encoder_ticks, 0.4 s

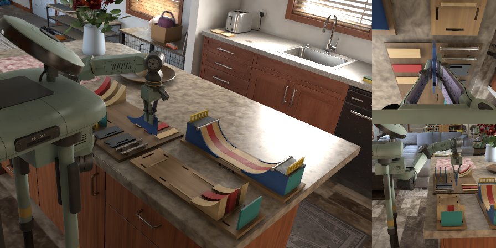R joints -64 117 62 111 54 103 37, 596 -10 131, 0 1 -100, -100 10 0, 5. Torso joints 609. Base. Camera -447 -928 837, 73 51 -46, 62 -78 10
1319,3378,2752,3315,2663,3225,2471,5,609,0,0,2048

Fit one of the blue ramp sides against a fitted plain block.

1505,3388,2769,3290,2667,3217,2314,0,609,0,0,2048
